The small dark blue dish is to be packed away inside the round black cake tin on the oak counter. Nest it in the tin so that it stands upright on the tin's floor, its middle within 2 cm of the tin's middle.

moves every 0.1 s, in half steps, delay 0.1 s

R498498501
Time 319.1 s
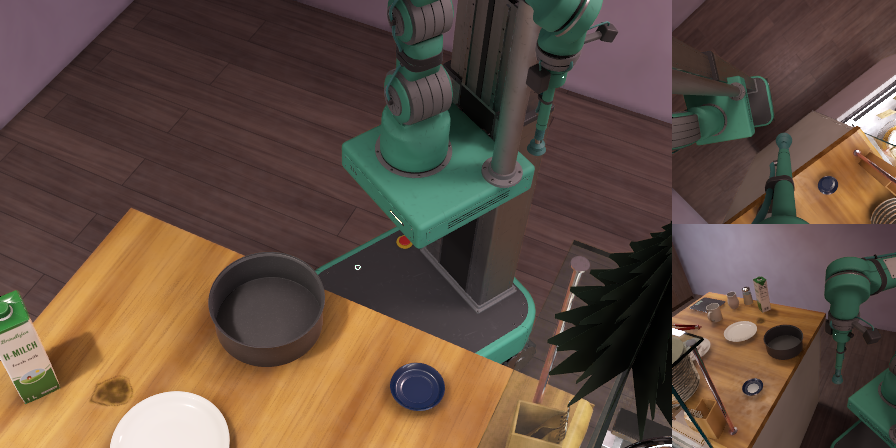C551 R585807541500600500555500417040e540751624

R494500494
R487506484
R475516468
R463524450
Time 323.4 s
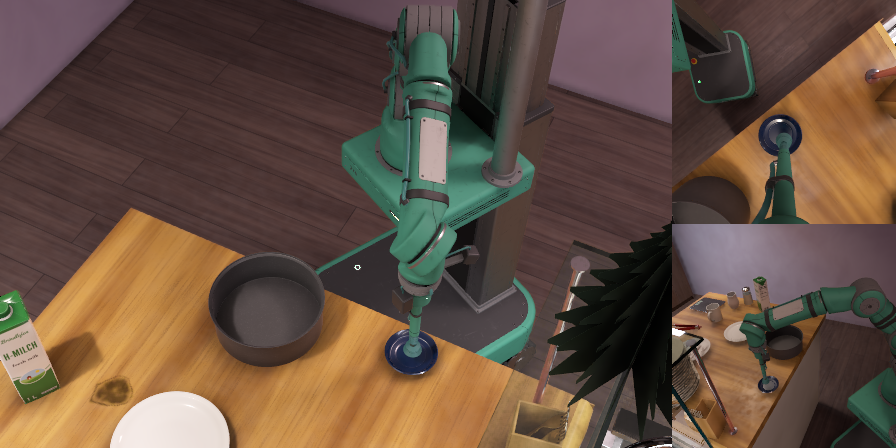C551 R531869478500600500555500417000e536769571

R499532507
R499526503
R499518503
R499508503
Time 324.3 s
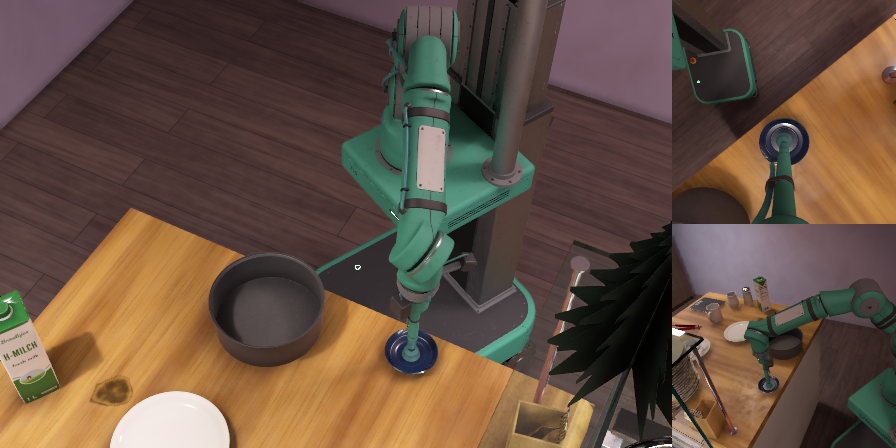C551 R531876480500600500555500417000e536769571

R499454498
R499458498
R500470500
R498484501
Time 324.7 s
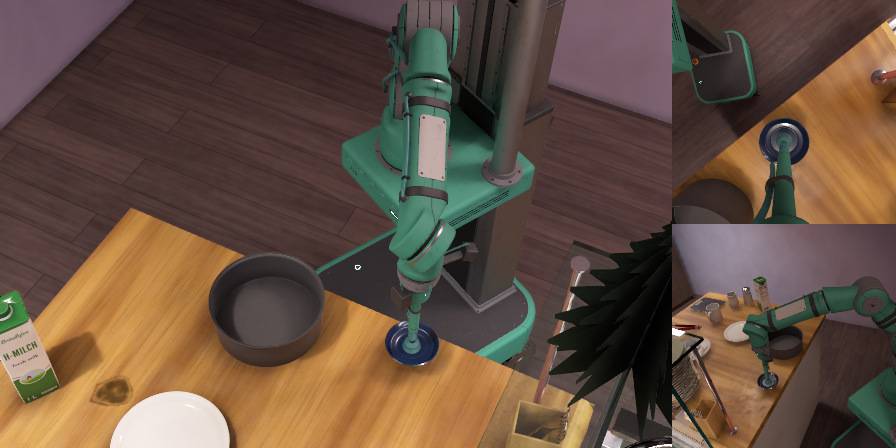C551 R531868480500600500555500417000e536768573

R497492499
hold
hold
R500500500
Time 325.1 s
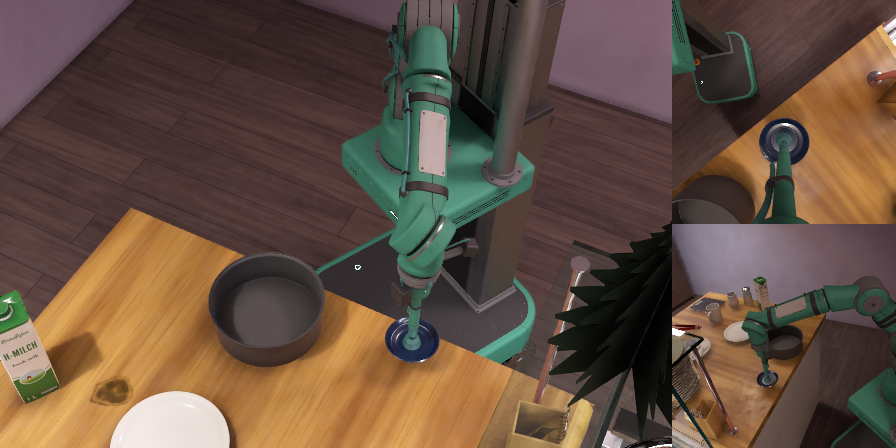C551 R531866480500600500555500417000e536768573

hold
R499500498
R499502498
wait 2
R497498499
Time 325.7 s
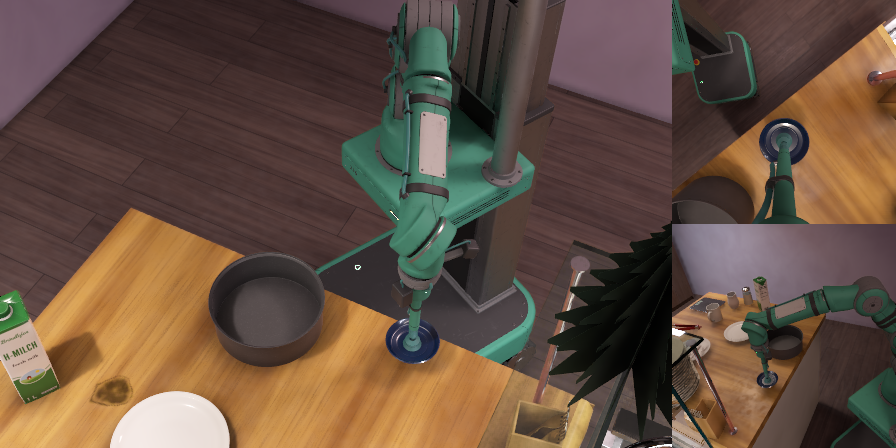C551 R531867480500600500555500417000e536768573

hold
R494494501
R484486504
R468472508
R449458515
R434450521
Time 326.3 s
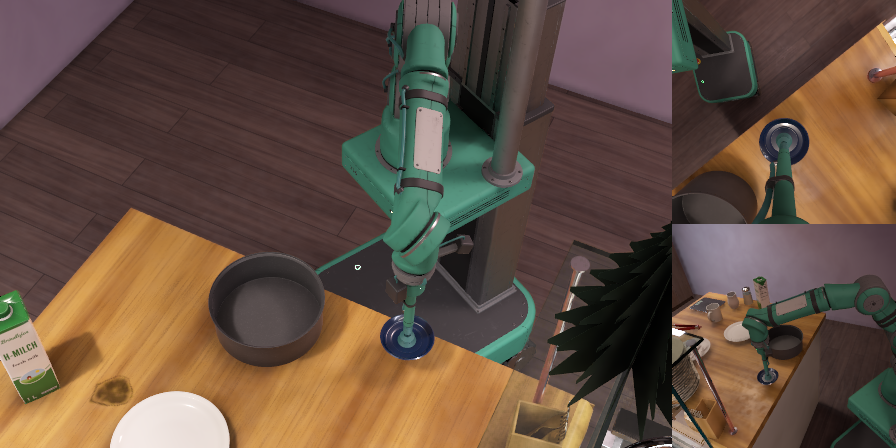C551 R527864481500600500555500417000e535767574

R422448525
R413452525
R409462525
R407472526
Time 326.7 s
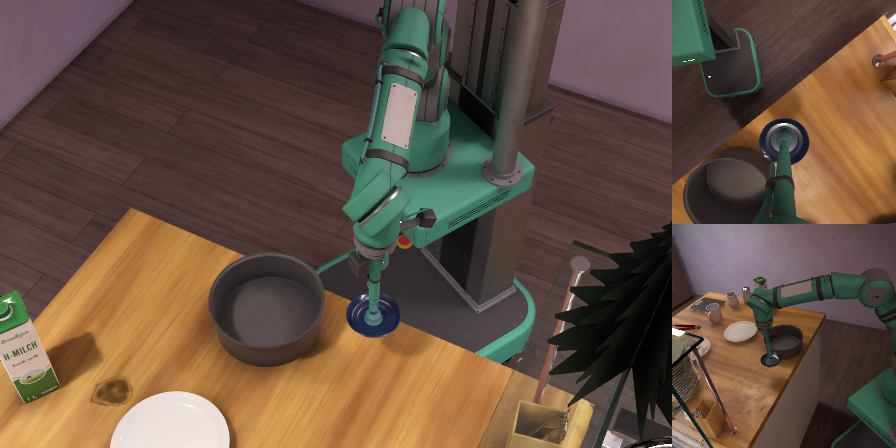C551 R511853486500600500555499417000e530764579

R405478527
R404488528
R402496529
R404510528
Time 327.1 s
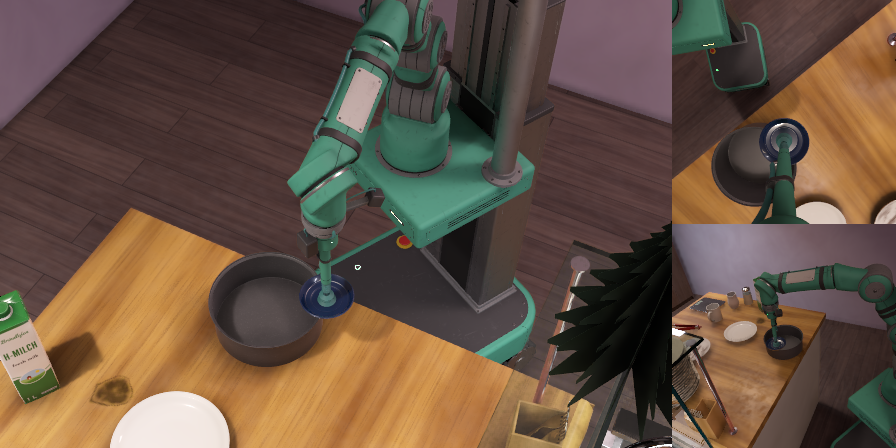C551 R491848492501600500555499417000e523764582

R410526527
R423546522
R441564517
R462574510
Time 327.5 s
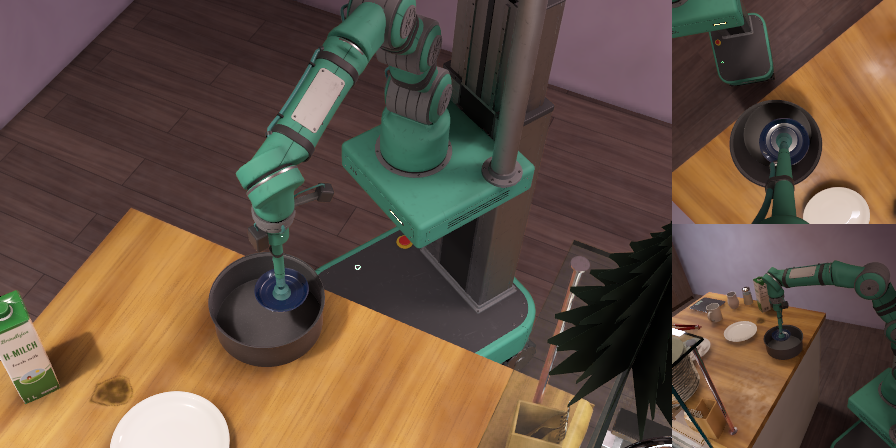C551 R471854498501600500555500417000e516765582

R481572506
R492560502
R496548500
R497536499
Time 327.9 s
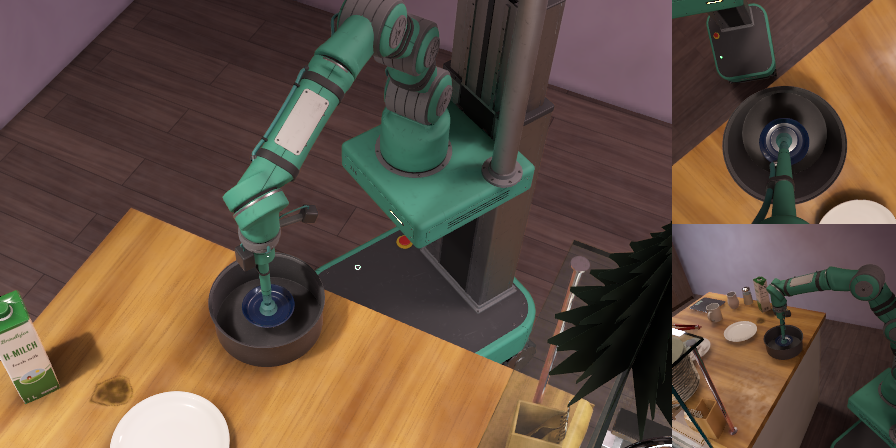C551 R466869499500600500555500417000e513768579

R498524501
R498510501
R500502500
hold
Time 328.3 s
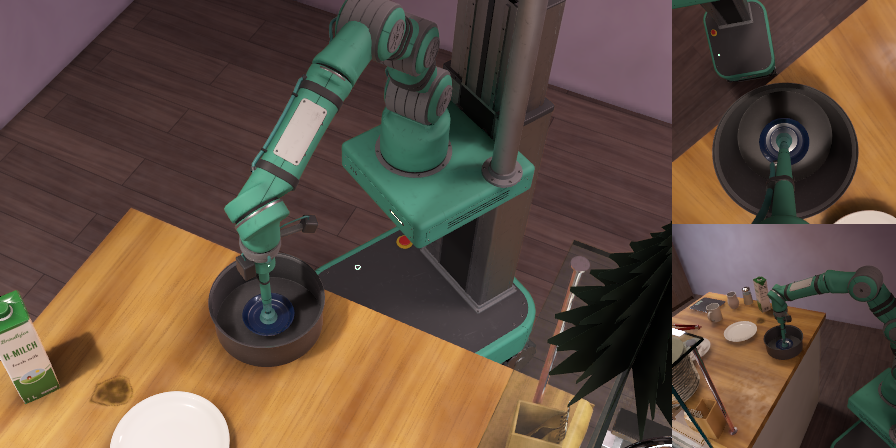C551 R466875499500600500555500417000e512769578

hold
R498502501500500500530
hold
hold
hold
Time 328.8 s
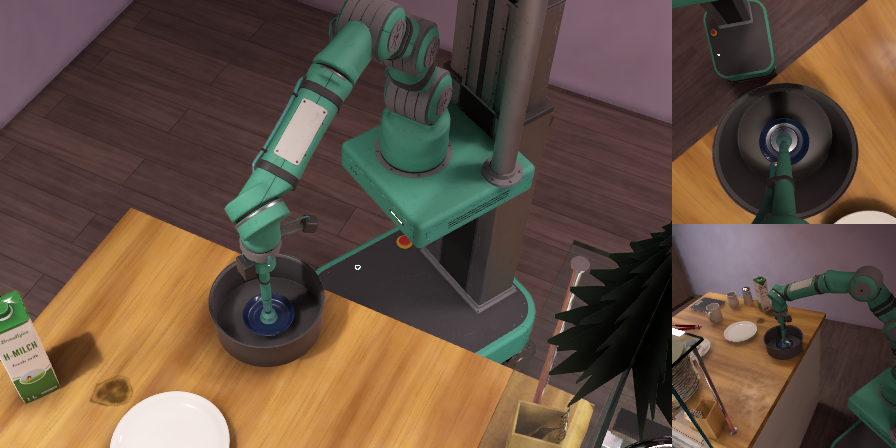C551 R466875499500600500555500417000e512769578

R500500500
hold
R501492502
R501482502
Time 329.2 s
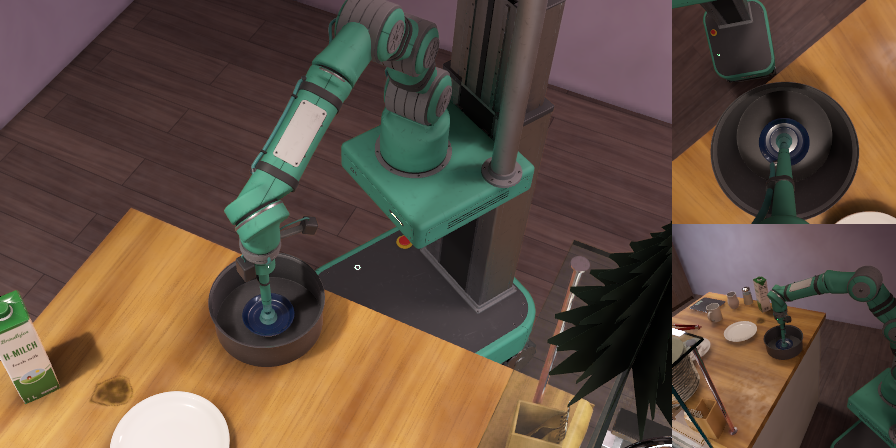C551 R466875499500600500555500417040e512769578

R499464503
R499444503
R500422500
R501406502
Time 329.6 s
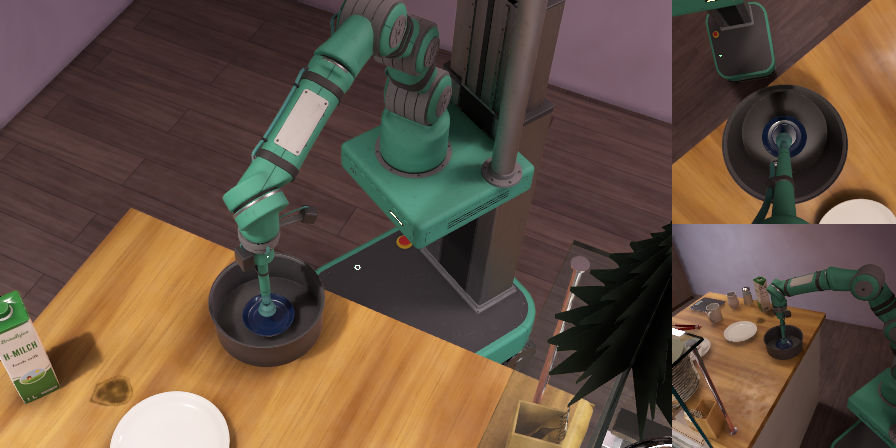C551 R466866499500600500555500417040e513768580

R499402503
R499410503
R501428502
R501450502
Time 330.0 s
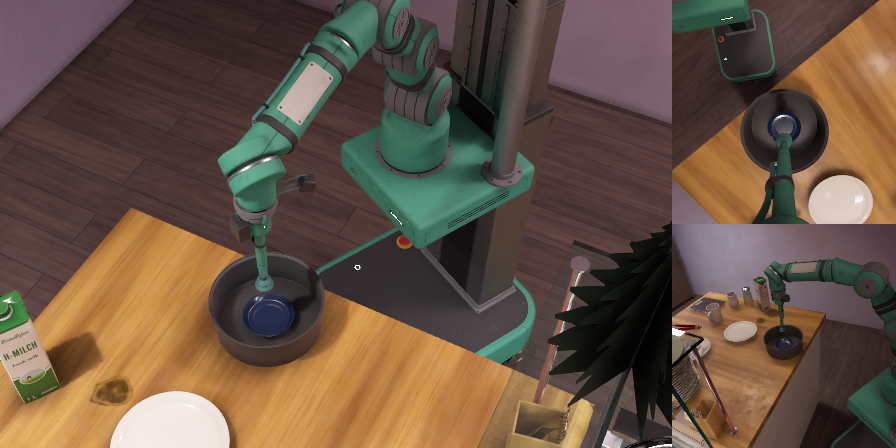C551 R466847499500600500555500417040e514765582

R499472503
hold
hold
hold
hold
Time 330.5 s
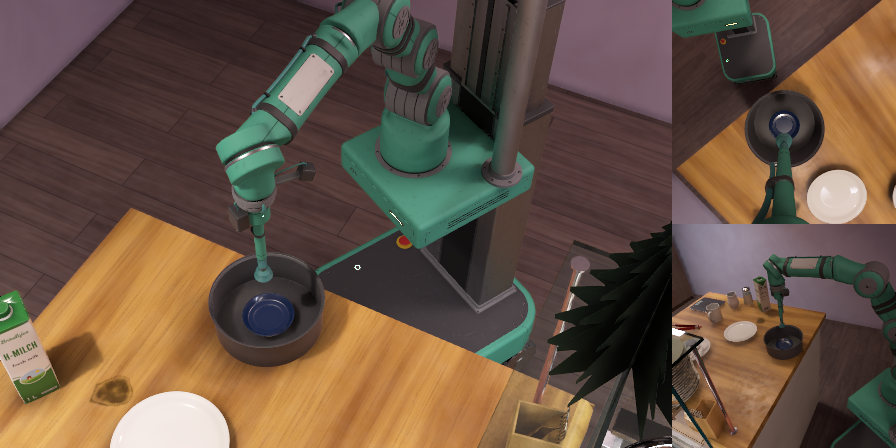C551 R466842499500600500555500417040e514765582

hold
R499496503
hold
hold
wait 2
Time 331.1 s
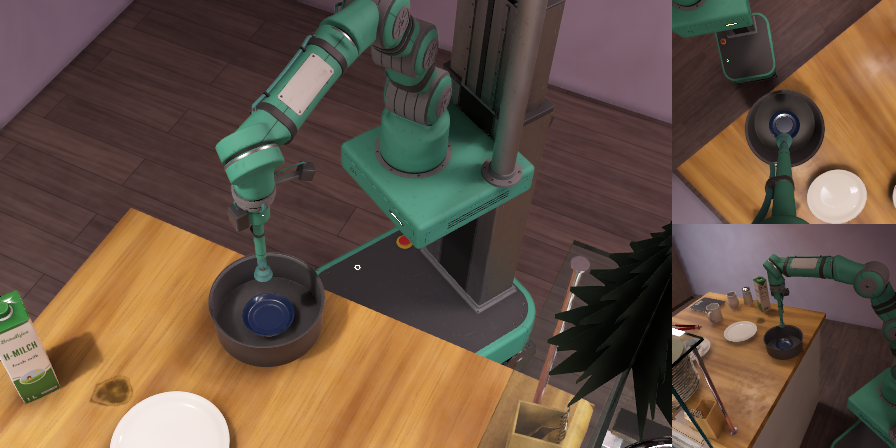C551 R466842499500600500555500417040e514765582

hold
hold
hold
hold
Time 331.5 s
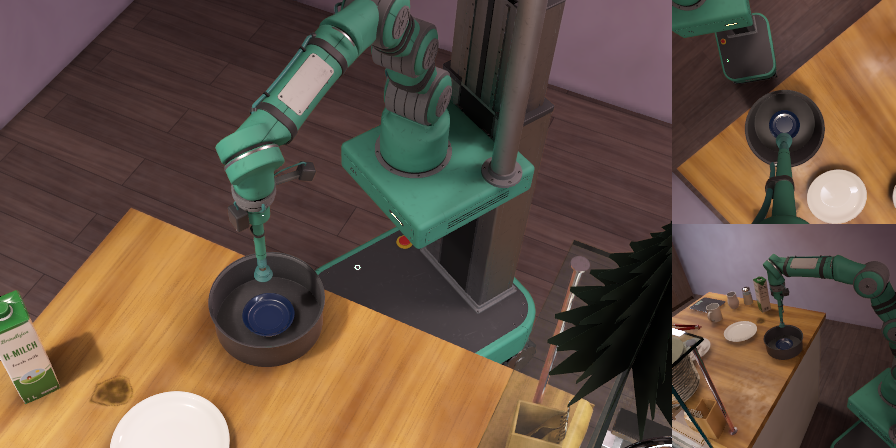C551 R466842499500600500555500417040e514765582

hold
hold
hold
hold
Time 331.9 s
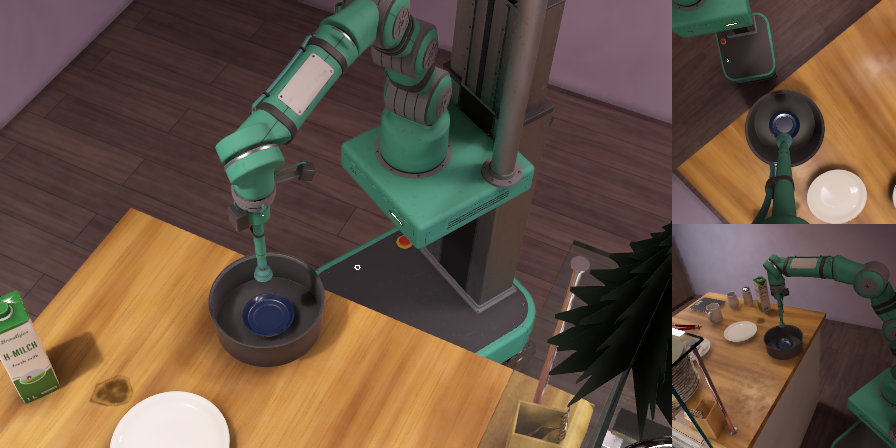C551 R466842499500600500555500417040e514765582

done
